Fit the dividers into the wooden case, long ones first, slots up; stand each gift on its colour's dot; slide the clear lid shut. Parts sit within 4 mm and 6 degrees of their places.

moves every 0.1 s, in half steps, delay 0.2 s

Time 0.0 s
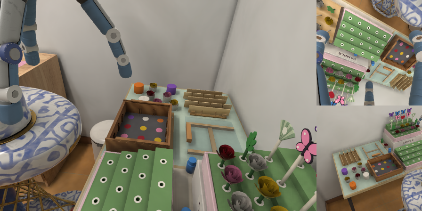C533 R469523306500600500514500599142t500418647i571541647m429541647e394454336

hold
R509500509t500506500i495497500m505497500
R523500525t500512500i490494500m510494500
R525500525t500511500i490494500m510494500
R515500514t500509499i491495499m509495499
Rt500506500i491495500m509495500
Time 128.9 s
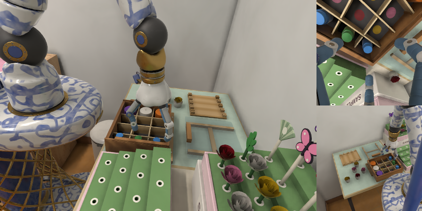C533 R503583357510600501599490506099t500442646i550529647m450529647e448460378

R503500507499500504500
R500500500
hold
hold
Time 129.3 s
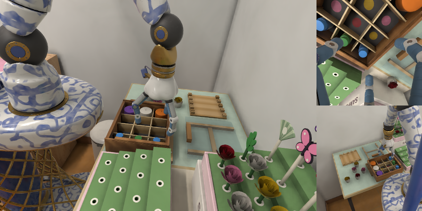C533 R505582361500600500600500506099t500442646i550529647m450529647e451462382

hold
Rt500500501i501500500
Rt500497502i504502501m496502501
Rt500489502i510506501m490506501
Rt500482501i516510501m483510501
Rt500483499i517510499m483510499
Rt500488499
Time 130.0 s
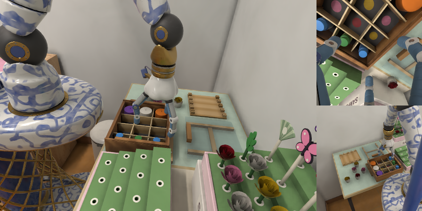C533 R505582361500600500600500506114t500434648i556533648m444533648e451462382

Rt500494499
Rt500497499
hold
R502500502t500505500i498499500m502499500
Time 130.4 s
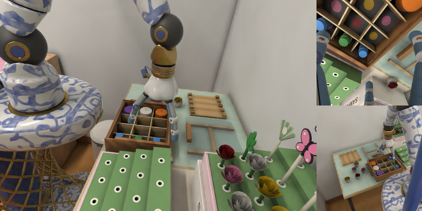C533 R505582361500600500600500506142t500419647i571541647m430541647e451462382

R506500513t500511500i493496500m507496500e504504513
R512502528500502500500t500512500i490494500m510494500
R517502547500504500500t500510500i491494500m510494500
R523502560500504500500t500506500i491495500m509494500
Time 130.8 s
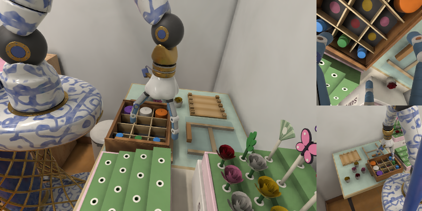C533 R506582363500600500600500505134t500426647i566538647m434538647e451462383

R526504567500504500500t500505500i491495500m509494500
R527504569500506500500t500504500i491495500m510495500
R527504569502506500500t500505500i491495500m510495500
R527504571502504500500t500507500i491495500m510495500
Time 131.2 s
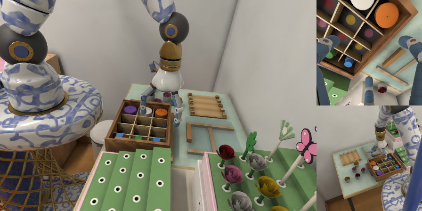C533 R511583376500600499600500502110t500435647i554532647m446531647e453464389

R527504571500504500500t500508500i491494500m510494500
R529504571500506500500t500508500i491494500m510494498
R527504571502506500500t500508500i490494496m510494494
R527506571502504498500t500508499i490494491m510494489
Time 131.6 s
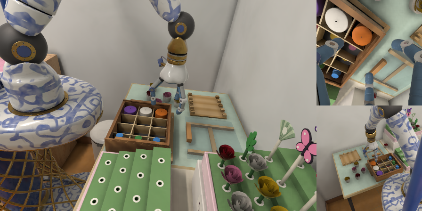C533 R516583389500600499600500499091t500442647i545526647m456525647e456468396

R527508569500504498500t500508500i490494488m510494488e512524540
R527508569500506500500t500510495i491495489m503498494e514528541
R526510565t500512491i496498494m503498496e515528535
R523514556502504500500t500512488i498499497e514526529
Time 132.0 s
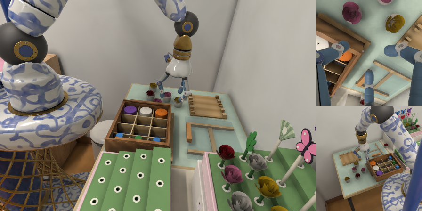C533 R523585406499600499600501494060t500454647i531517637m471517635e458472403

R518518550502504498500t500509494i498499499m503498498
R516520541t500504501i495497497m505497497
R512520528500502498500t500498501i499500500m500500499
R506520515t500501496
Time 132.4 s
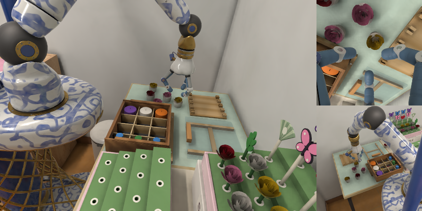C533 R527588418499600500600501491046t500468636i527515632m473515633e462478410

R501512506t500500498i499500500m501500500
R500504502t500499499i502501501m499501501
R500500500t500501499
Rt500502498
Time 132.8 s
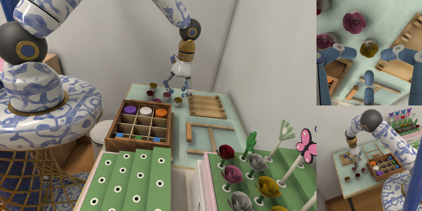C533 R528591421500600500600500491045t500468635i525515632m475515632e463481413

hold
Rt500501499
R500502500
R498518502
R495534503t500501500i497498500m502499500
R498538502t500503500i495497500m504497500
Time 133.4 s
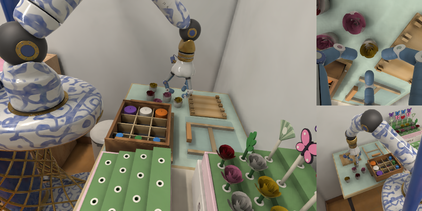C533 R528592421500600500600500491046t500469633i527516633m473516633e464482413

R498534500
R500520500t500505500i495497500m504497500
Rt500506500i495497500m504498500
Ri499500500m500501500
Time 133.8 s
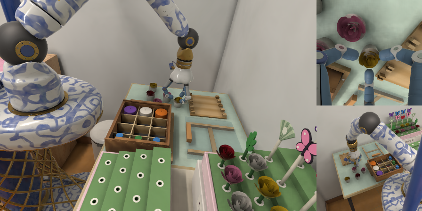C533 R528600421500600500600500491038t500472633i523513633m477513632e466485414

Rt500504500m500501500
Rt500499499i497499498m502499499
Rt500500498i494497497m506497498
R500500500t500501498i493496497m507496497
R500496500m506497498
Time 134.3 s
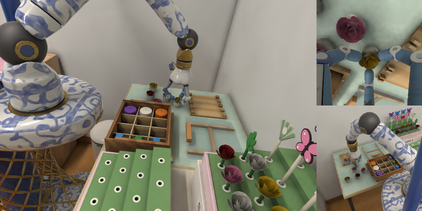C533 R528600421500600500600500491034t500477633i522513633m477513633e466485414

R500492500t500502499
R500476500t500503498m506498497
R500460500i493497496
R500446500t500504498m507497496
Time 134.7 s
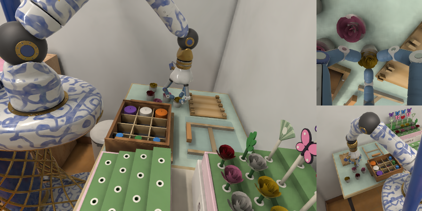C533 R528599421500600500600500491032t500476632i520511633m478511633e466485414

R499438496i492496495
R493442483
R484452463500500500500i492496496
R476466437500500498500
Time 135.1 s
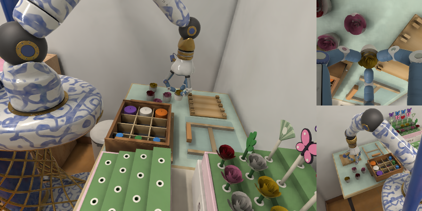C533 R528590421500600500600500491032t500476632i521511633m478512632e462480412

R467476416499500496500
R464484405499500496500e468462460
R462490405499500496500
R462496405499500496500
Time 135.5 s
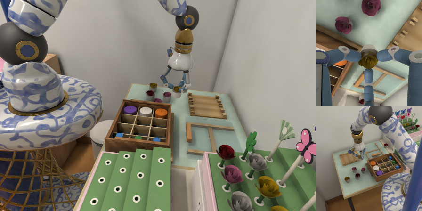C533 R523581409502600500600498491032t500476632i520511633m478512632e456471404

R461498403499500496500
R461500403499500496500
R462502407497500495500
R467504416497500495500
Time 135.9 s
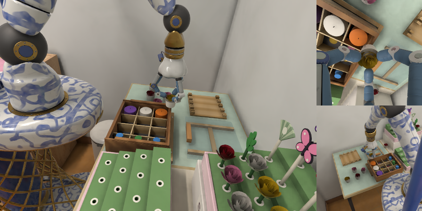C533 R515580389506600500599494491032t500476632i520511633m478512632e450464395

R470508424
R477512442498502498500
R484514461
R491508480
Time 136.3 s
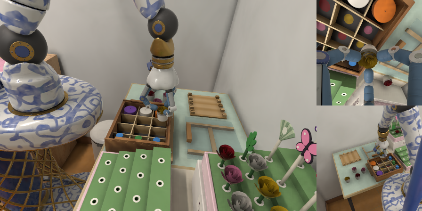C533 R509581372509600499599491491032t500476632i520511633m478512632e447461386

hold
hold
R502500500
hold
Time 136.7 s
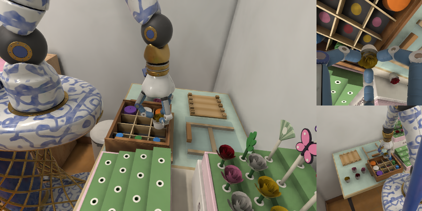C533 R506583365510600499599490490032t500476632i520511633m478512632e447461384

hold
R500514500i492496495m507496496
R500530500
R500540500
